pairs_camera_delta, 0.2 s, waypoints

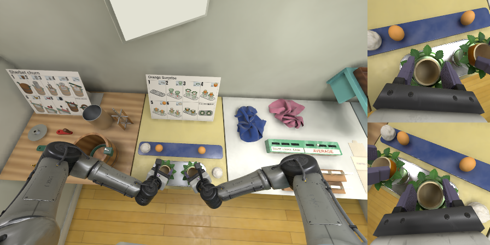R 45 253 734, -39 -27 88, 84 -50 22, 58. L -99 246 738, 30 -22 93, 89 42 -19, 59. Base. Head 5 66. Camera 884, 0 -41 -91

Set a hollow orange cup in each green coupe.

R: position x=-1 y=+0 z=+0 rotation rx=-0.1 ry=+0.0 rz=+0.0 grip=+7 | L: position x=+0 y=+0 z=+0 rotation rx=-0.1 ry=+0.0 rz=-0.2 grip=+6 | base forward=+0 left=+0 turn_left=+0.0 | head pan=-0.1 tilt=+0.0
